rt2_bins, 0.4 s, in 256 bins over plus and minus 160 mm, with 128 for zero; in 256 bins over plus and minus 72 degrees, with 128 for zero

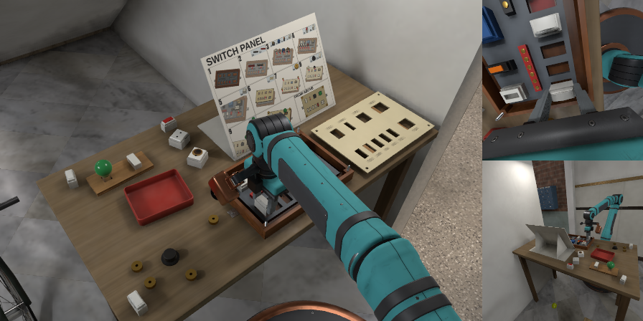R 328 -155 895, 0 0 -100, -98 22 0, 43. Base. Camera -13 387 1710, 42 -55 -72, -78 -62 2

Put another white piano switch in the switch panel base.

0 128 127 128 128 128 128 176 128 128 128
